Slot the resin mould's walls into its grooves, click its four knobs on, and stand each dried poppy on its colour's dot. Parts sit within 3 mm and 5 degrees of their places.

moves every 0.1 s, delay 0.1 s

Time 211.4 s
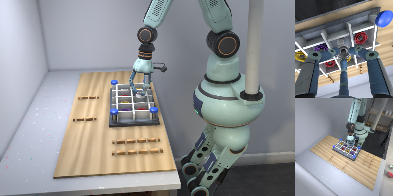C527 R493646556489598485437481424027t500480646i519511646m480512646e543509571

hold
hold
R500509499
R501517499
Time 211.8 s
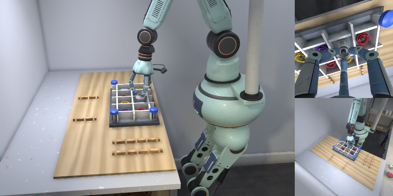C527 R493646556489598485437481424027t500480646i519511646m480512646e542509570

R500517499
R500513500
R501509500
R500505500
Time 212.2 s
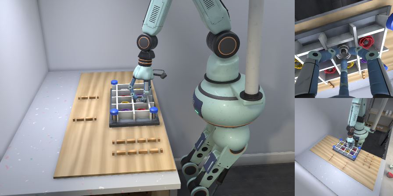C527 R494653555489598485437482424027t500480646i519511646m480512646e536512569

R500502500
R500501500
hold
hold
